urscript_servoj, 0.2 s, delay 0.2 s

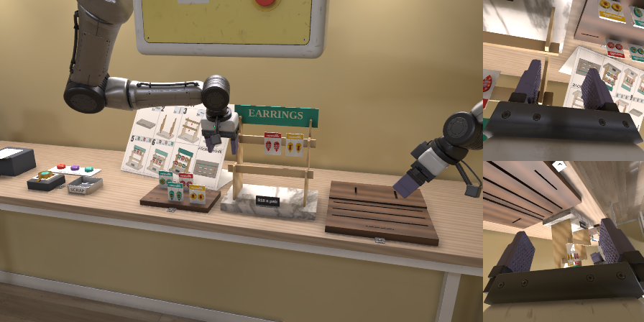R joints 48 84 -113 118 67 -6 -30, 240 -362 155, 26 51 -82, -89 45 0, 94. L joints 31 38 -76 123 20 -88 77, 353 128 175, 34 0 -94, 1 100 0, 59. Torso joints 697. Base. Camera -703 -172 508, 92 21 -32, 23 -97 0
servoj([0.8338, 1.4705, -1.9757, 2.0638, 1.1765, -0.0967, -0.5219]) # right
rq_move(0) # right
servoj([0.5385, 0.6688, -1.3295, 2.1466, 0.3413, -1.5310, 1.3444]) # left
rq_move(94) # left
set_torso([0.697])
set_base([0.000, 0.000, 0.0000])

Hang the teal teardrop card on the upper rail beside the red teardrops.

servoj([0.4347, 0.9091, -1.3124, 2.1113, 0.3167, -1.2416, 1.2788]) # left
